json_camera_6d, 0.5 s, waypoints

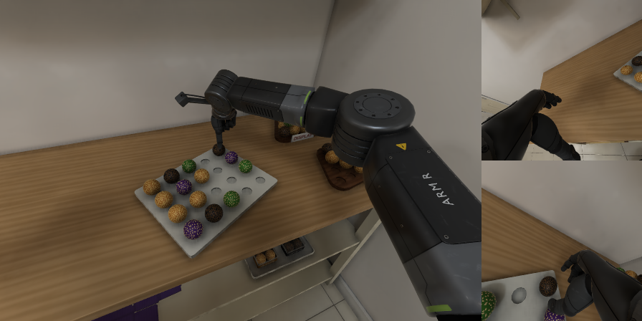R -70 -76 674, -3 77 63, -10 -63 77, 39, tips 15 9 125, 15 84 126, 7 43 74, -10 41 66, -21 39 59. L -345 92 200, -3 77 63, 68 48 -55, 96, tips 15 12 123, 21 -106 124, 4 -106 125, -13 -107 122, -28 -104 102. Base. Head -15 33. Camera 451, 3 -77 -63
{"right": {"position": [-0.070, -0.076, 0.674], "rotation": [-0.995, 0.043, -0.095, -0.101, -0.633, 0.768], "gripper": 0.039, "thumb": [0.015, 0.009, 0.125], "index": [0.015, 0.084, 0.126], "middle": [0.007, 0.043, 0.074], "ring": [-0.010, 0.041, 0.066], "little": [-0.021, 0.039, 0.059]}, "left": {"position": [-0.345, 0.092, 0.200], "rotation": [0.729, -0.418, 0.542, 0.684, 0.479, -0.551], "gripper": 0.096, "thumb": [0.015, 0.012, 0.123], "index": [0.021, -0.106, 0.124], "middle": [0.004, -0.106, 0.125], "ring": [-0.013, -0.107, 0.122], "little": [-0.028, -0.104, 0.102]}, "base": [0.000, 0.000, 0.000], "head": [-0.255, 0.570]}

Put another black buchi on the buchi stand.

{"right": {"position": [-0.078, -0.075, 0.675], "rotation": [-0.992, 0.055, -0.111, -0.121, -0.631, 0.766], "gripper": 0.039, "thumb": [0.015, 0.010, 0.125], "index": [0.015, 0.083, 0.126], "middle": [0.007, 0.043, 0.074], "ring": [-0.010, 0.041, 0.065], "little": [-0.021, 0.039, 0.059]}, "left": {"position": [-0.345, 0.092, 0.199], "rotation": [0.729, -0.418, 0.542, 0.684, 0.479, -0.550], "gripper": 0.096, "thumb": [0.015, 0.012, 0.123], "index": [0.021, -0.106, 0.124], "middle": [0.004, -0.106, 0.125], "ring": [-0.013, -0.107, 0.122], "little": [-0.028, -0.104, 0.102]}, "base": [0.000, 0.000, 0.000], "head": [-0.257, 0.570]}
